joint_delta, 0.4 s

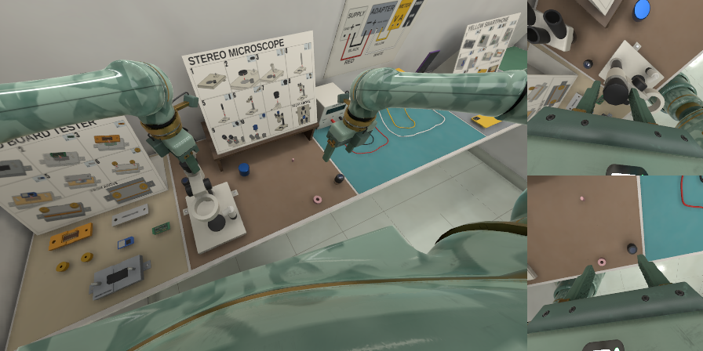R joints 95 71 -103 119 110 -93 68, 399 -338 177, 0 0 -100, 13 -99 0, 77. L joints 99 29 -97 105 119 -101 50, 452 97 226, 2 1 -100, -84 -54 -2, 51. Torso joints 336. Base. Camera 133 -19 605, 50 -15 -85, -28 -96 0

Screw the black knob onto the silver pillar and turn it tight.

R500500500499500500500500 L567487417496512590983500
